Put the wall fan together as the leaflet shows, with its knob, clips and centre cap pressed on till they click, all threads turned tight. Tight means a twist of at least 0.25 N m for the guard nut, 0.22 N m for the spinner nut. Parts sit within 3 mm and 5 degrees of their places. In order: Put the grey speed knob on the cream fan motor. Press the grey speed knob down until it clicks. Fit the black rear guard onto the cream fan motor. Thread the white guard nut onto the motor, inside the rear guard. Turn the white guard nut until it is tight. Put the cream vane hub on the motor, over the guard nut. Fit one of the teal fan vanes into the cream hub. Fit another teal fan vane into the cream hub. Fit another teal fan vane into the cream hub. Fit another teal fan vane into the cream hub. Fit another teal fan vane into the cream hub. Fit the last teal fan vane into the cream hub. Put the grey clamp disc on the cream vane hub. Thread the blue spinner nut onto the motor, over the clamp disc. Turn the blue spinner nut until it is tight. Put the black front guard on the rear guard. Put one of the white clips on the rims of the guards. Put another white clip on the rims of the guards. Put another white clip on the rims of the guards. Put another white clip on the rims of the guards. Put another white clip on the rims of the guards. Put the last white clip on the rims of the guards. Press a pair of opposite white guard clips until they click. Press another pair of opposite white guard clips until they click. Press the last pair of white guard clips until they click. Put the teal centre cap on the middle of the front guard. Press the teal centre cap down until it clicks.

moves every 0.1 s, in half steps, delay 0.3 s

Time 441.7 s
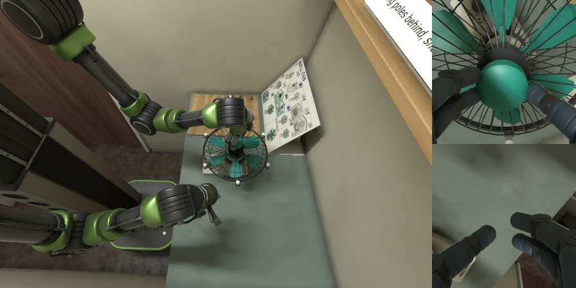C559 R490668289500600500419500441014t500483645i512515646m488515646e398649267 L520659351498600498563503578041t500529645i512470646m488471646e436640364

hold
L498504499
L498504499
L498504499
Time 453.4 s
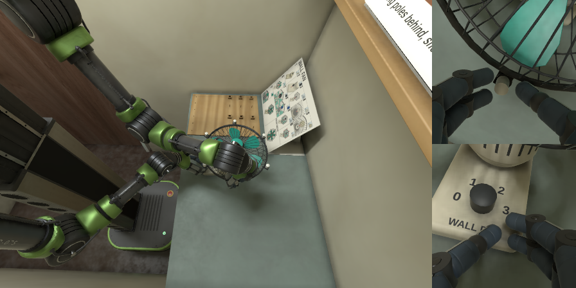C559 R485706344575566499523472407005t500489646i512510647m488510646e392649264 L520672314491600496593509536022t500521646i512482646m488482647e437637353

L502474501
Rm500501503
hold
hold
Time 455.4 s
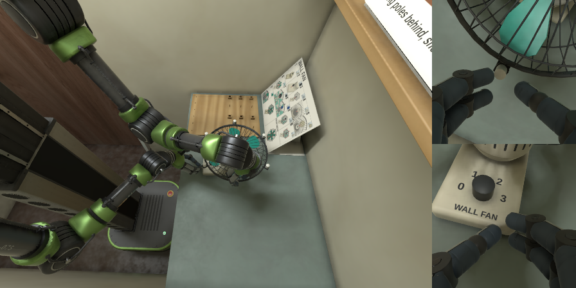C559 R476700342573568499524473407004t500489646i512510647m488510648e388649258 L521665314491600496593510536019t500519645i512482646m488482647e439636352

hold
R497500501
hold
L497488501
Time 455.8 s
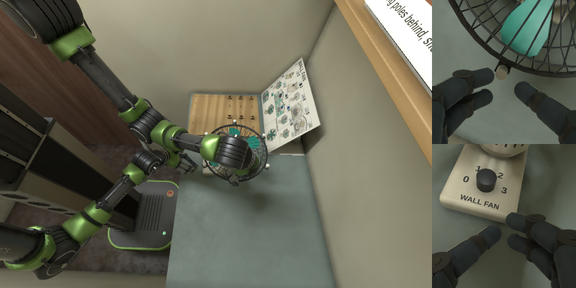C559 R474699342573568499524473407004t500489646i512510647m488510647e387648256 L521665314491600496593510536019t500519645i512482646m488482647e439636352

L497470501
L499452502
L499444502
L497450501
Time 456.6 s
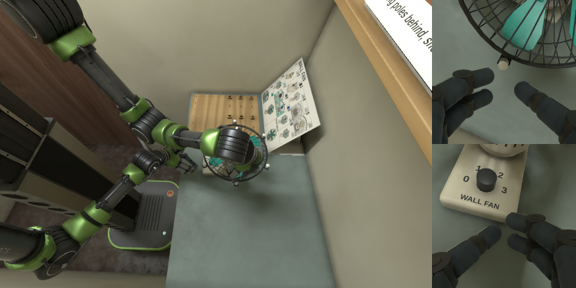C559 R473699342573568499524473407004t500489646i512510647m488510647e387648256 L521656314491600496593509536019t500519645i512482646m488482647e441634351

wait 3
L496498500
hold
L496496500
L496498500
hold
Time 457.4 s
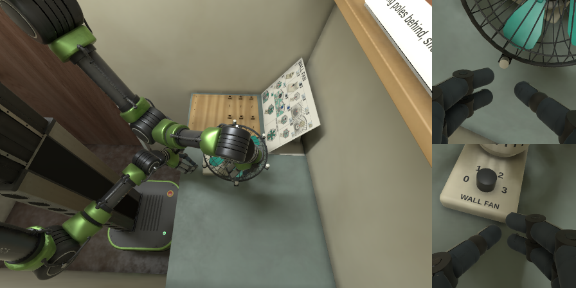C559 R473699342573568499524473407004t500489646i512510647m488510647e387648256 L521655314491600496593510536019t500519645i512482646m488482647e442634351

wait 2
R482494482t500493500i500507500m500507500 L491482491t500508500i500492500m500492500
R468490461t500484500i500515500m500516500 L483464480t500516500i500484500m500484500
R455484443t500479500i500521500m500522500 L477448470t500519500i500481500m500481500
R450484436t500484500 L474444467i500487500
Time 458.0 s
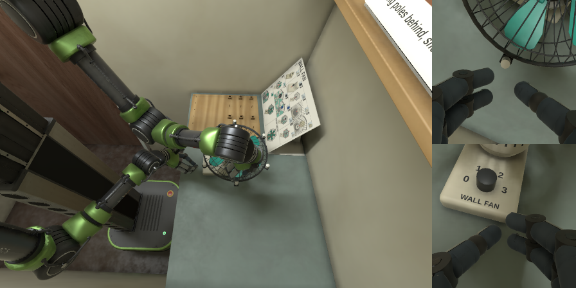C559 R473699342573568499524473407005t500489646i512511647m488510647e387648256 L520655314491600496593510536020t500519645i512482646m488482647e442634350

R450484436i500510500 L476444468m500493500
R457486444 L478452473
R469490464 L484468483
R500498500500500500500 L501506503
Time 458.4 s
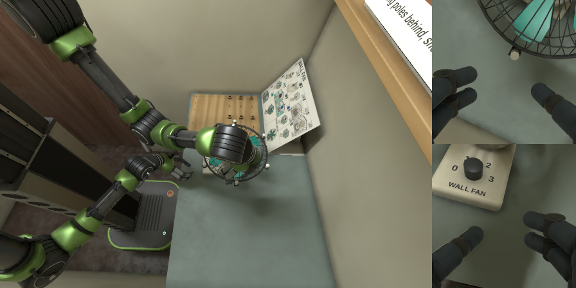C559 R467697334573568499524473407046t500468646i512530647m488531647e380646246 L517647310491600496593509536057t500538646i512464647m488464647e443632347

hold
hold
hold
hold
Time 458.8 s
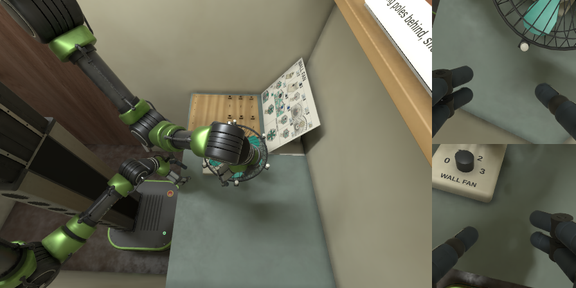C559 R465696332573568499524473407050t500466646i512533647m488533647e380645245 L516644308491600496593510536060t500539646i512463647m488462647e443631346

R498498513
R498500526
R500500536
R499500538
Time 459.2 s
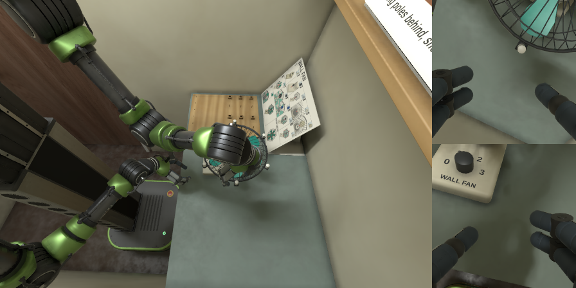C559 R466696332573568500524473407050t500466646i512533647m488533647e380645245 L516646309491600496593510536060t500539646i512463647m488462647e443632346

R501498530
R498498517
hold
hold
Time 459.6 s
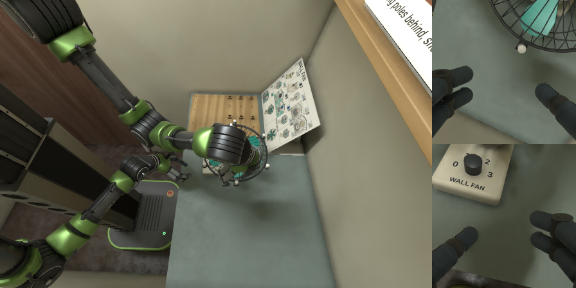C559 R466696337573568499524473407050t500466646i512533647m488533647e383647248 L516646308491600496593510536060t500539646i512463647m488462647e443632346

hold
hold
hold
R498500504
R500500504
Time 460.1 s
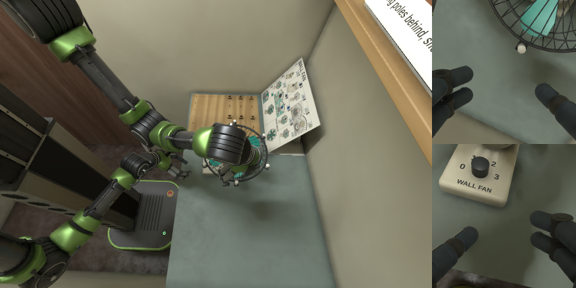C559 R466696338573568500524473407050t500466646i512533647m488533647e384647249 L516646308491600496593510536060t500539646i512463647m488462647e443632346

hold
R499500502
hold
hold
hold
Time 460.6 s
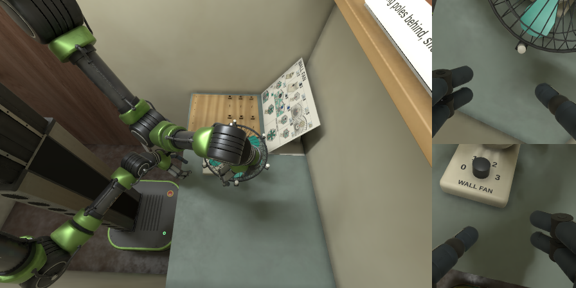C559 R466696338573568500524473407050t500466646i512533647m488533647e384647249 L516646309491600496593510536060t500539646i512463647m488462647e443632346

hold
hold
hold
hold
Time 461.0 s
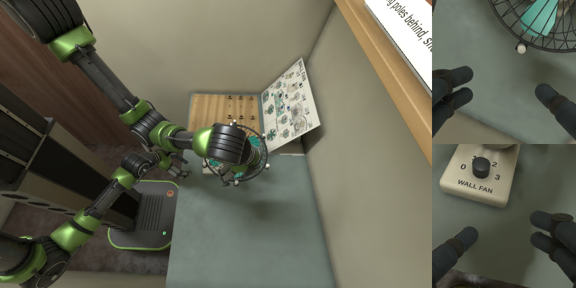C559 R466696338573568500524473407050t500466646i512533647m488533647e384647249 L516646309491600496593510536060t500539646i512463647m488462647e443632346

hold
hold
hold
hold
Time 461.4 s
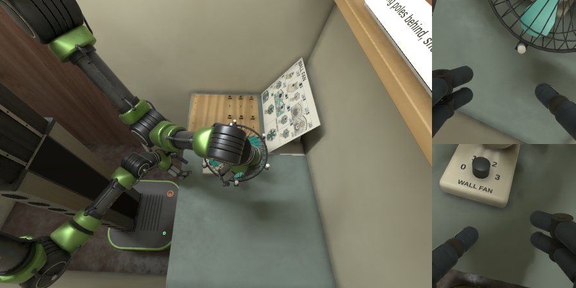C559 R466696338573568500524473407050t500466646i512533647m488533647e384647249 L516646309491600496593510536060t500539646i512463647m488462647e443632346

done
